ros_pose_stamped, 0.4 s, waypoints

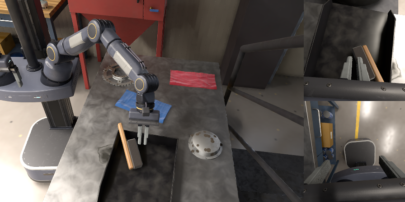R 373 59 244, 0 0 -100, 0 -100 0, 110. L 571 597 128, 49 -6 -87, -12 -99 0, 10. Camera 1137 570 903, -71 7 -70, 5 100 4
right_pose: {position: {x: 0.3730, y: 0.0586, z: 0.2444}, orientation: {x: 1.000, y: 0.000, z: -0.001, w: 0.001}}
right_gripper: {position: 0.1100}
left_pose: {position: {x: 0.5713, y: 0.5969, z: 0.1282}, orientation: {x: 0.965, y: -0.056, z: 0.257, w: 0.017}}
left_gripper: {position: 0.0102}

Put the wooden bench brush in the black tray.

right_pose: {position: {x: 0.3727, y: 0.0586, z: 0.2446}, orientation: {x: 1.000, y: 0.000, z: -0.001, w: 0.001}}
left_pose: {position: {x: 0.5676, y: 0.5914, z: 0.1275}, orientation: {x: 0.970, y: -0.034, z: 0.239, w: 0.012}}
left_gripper: {position: 0.0400}
